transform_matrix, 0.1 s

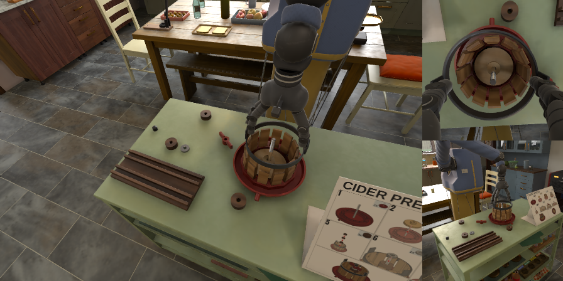R 716 26 192, 0 1 -100, -7 -100 -1, 137, tips 0 -79 181, 15 71 184, -15 90 178. Camera 1145 64 652, -55 -34 -77, -43 90 -9
matrix: 0.997 -0.073 -0.003 0.716 -0.073 -0.997 0.015 0.026 -0.004 -0.014 -1.000 0.192; gripper: 0.137; thumb: 0.000 -0.079 0.181; index: 0.015 0.071 0.184; middle: -0.015 0.090 0.178

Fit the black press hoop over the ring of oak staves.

matrix: 0.997 -0.072 -0.008 0.716 -0.072 -0.997 0.008 0.023 -0.008 -0.007 -1.000 0.188; gripper: 0.152; thumb: 0.000 -0.124 0.155; index: 0.015 0.133 0.149
